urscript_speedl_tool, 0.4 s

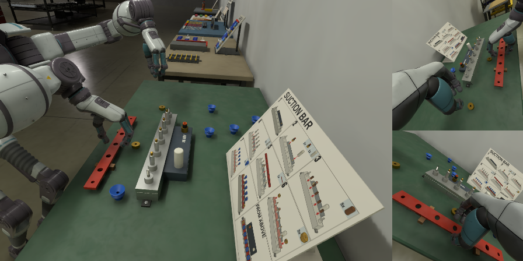R -256 452 619, 0 100 0, 100 0 -4, 40, tips 22 28 153, 34 89 154, 9 88 154. L -160 312 935, 0 100 1, -66 0 75, 18, tips 21 -39 153, 34 -77 155, 9 -77 154. Base. Camera 497, 3 54 84, 100 -5 0

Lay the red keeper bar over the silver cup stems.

speedl(in_tool([0.000, 0.000, 0.031, 0.00, 0.00, 0.00]), a=5) # right
rq_move(194) # right
set_thumb([0.000, 0.005, 0.000]) # right
set_index([0.000, -0.011, 0.000]) # right
set_middle([0.000, -0.014, 0.000]) # right
speedl(in_tool([0.000, 0.000, 0.000, 0.00, 0.00, 0.00]), a=5) # left
rq_move(215) # left
set_thumb([0.000, 0.000, 0.000]) # left
set_index([0.000, 0.000, 0.000]) # left
set_middle([0.000, 0.000, 0.000]) # left
set_base([0.000, 0.000, 0.000])
